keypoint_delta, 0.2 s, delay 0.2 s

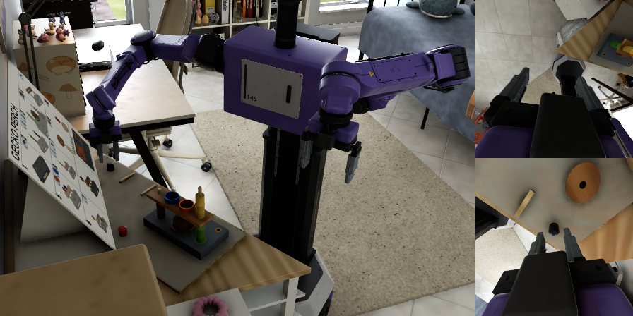R -389 942 1373, 1 100 0, -97 1 -25, 39. L 221 640 912, 1 100 2, -86 0 52, 94. Base. Camera 1006, 2 56 83, 100 -3 0

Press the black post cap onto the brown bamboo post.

R499528501497500503497499503 L500500500 B500500500
